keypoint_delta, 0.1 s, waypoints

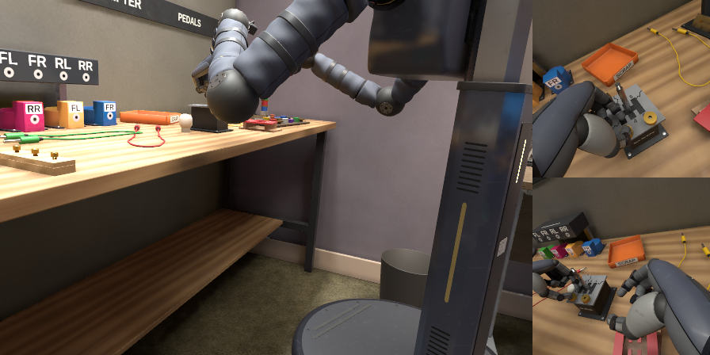R -35 -11 1232, -33 57 -75, -92 0 40, 17, tips 15 25 125, 15 69 125, 6 44 74, -10 40 66, -21 39 60. L -137 36 1092, 17 94 30, 86 1 -51, 1, tips 17 -39 120, 15 -68 125, 6 -44 74, -9 -40 66, -21 -39 59. Base. Camera 882, 1 22 97, 100 -7 0

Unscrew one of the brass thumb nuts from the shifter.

R500500499495499502503499498t500500500i499500500m500500500r500500500l500500500 L507514499532500479479502512t497522506i500505500m500500500r500500500l500500500 B500500501
